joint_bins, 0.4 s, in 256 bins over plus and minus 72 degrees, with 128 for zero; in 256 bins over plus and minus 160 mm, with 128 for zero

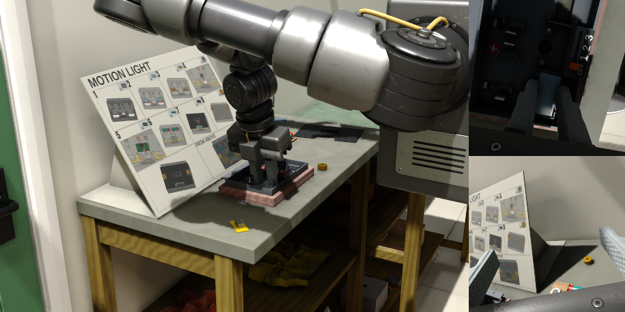R joints 4 44 16 138 -49 -16 -94, 497 -281 184, 82 57 -10, 55 -82 -19, 110. L joints 107 15 -116 125 -49 -3 -70, 403 49 32, 2 -26 -97, -100 -5 0, 21. Torso joints 683. Base. Camera -169 944 486, 55 -76 -35, -82 -58 -3

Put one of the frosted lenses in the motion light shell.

128 128 128 128 128 128 128 255 127 128 128 127 128 127 127 40 128 128 128 128
